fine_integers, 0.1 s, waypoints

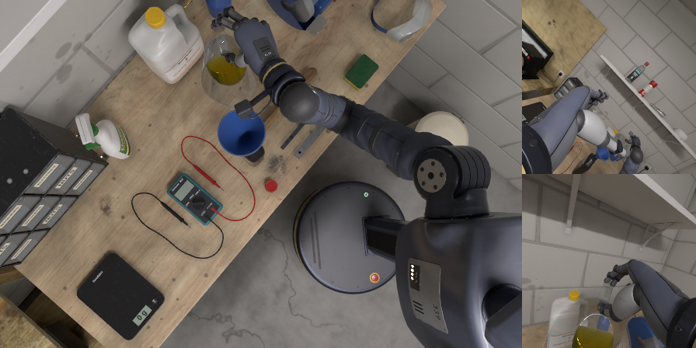R 478 -535 436, 56 -41 -72, 11 -82 56, 40, tips 15 20 124, 24 73 125, 6 75 125, -10 43 55, -22 42 51. L 360 52 689, 6 -99 -8, -100 -6 -7, 96, tips 15 12 123, 21 -106 124, 4 -106 125, -13 -107 122, -28 -104 102. Camera 436 -205 1198, -2 -7 -100, -100 8 1
47800,-53526,43551,24809,3680,7122,3952,1524,1952,12420,2367,7332,12525,640,7477,12525,-1042,4340,5542,-2212,4228,5074,35959,5219,68941,12832,-12940,12642,9600,1502,1195,12310,2112,-10563,12425,397,-10617,12531,-1256,-10692,12153,-2815,-10436,10223

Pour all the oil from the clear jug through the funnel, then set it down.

47413,-49986,43593,22935,4240,6907,2524,1953,5263,11322,2179,5687,12126,586,5828,12015,-1064,4374,5520,-2160,4174,5102,35928,5285,68936,12829,-12939,12649,9600,1501,1195,12310,2112,-10563,12425,397,-10616,12531,-1257,-10692,12154,-2815,-10436,10223
